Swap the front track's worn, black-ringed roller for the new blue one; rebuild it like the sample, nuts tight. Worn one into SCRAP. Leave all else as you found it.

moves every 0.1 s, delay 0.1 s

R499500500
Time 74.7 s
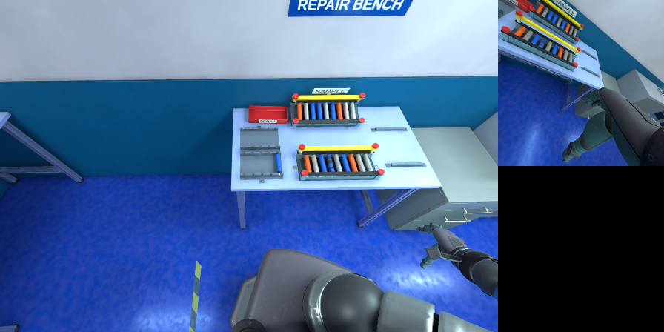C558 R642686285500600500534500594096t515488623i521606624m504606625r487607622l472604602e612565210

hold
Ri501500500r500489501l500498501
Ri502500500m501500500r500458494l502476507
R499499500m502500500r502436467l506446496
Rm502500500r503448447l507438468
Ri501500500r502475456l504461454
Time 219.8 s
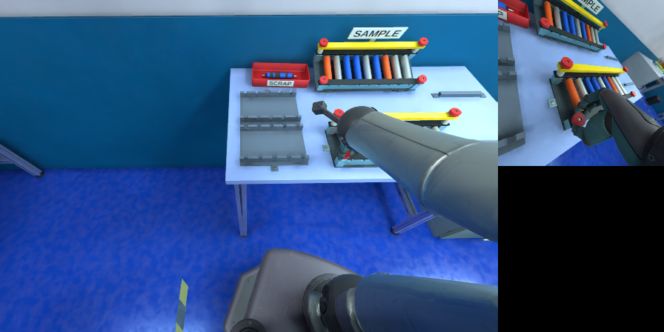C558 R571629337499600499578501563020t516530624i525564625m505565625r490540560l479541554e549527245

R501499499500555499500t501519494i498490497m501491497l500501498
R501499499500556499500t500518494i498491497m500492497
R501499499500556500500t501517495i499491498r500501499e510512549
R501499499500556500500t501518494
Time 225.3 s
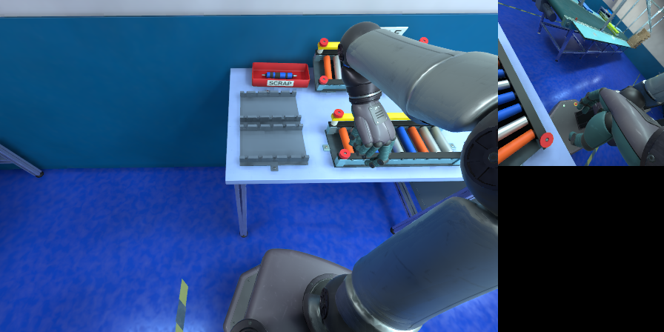C558 R571608324500600501548500412047t516516625i523578626m507577626r490540566l479539560e553529263

hold
hold
hold
hold
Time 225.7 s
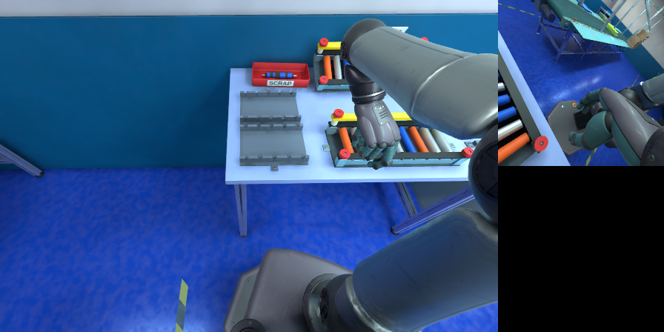C558 R571607322500600500548500412047t516516625i523578626m507577626r490540566l479539560e552529261

hold
hold
hold
hold
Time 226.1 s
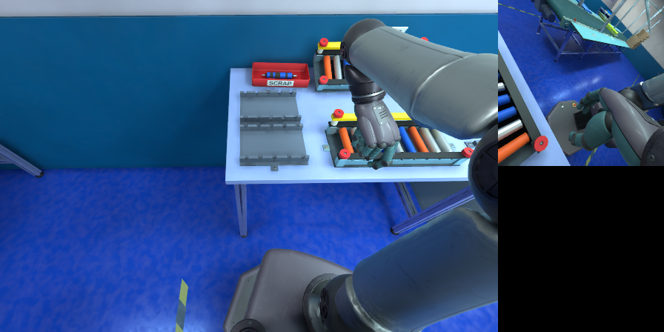C558 R571607322500600500548500412047t516516625i523578626m507577626r490540566l479539560e552529261

hold
hold
hold
hold
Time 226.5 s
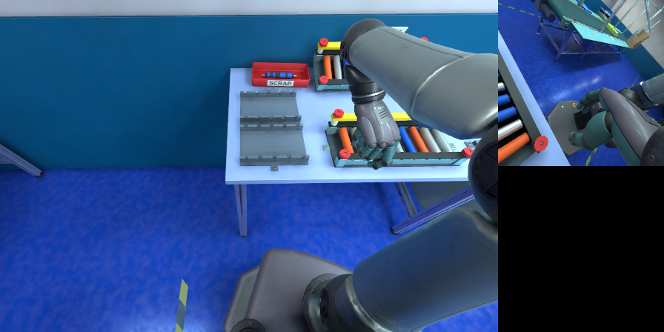C558 R571607322500600500548500412047t516516625i523578626m507577626r490540566l479539560e552529261

done
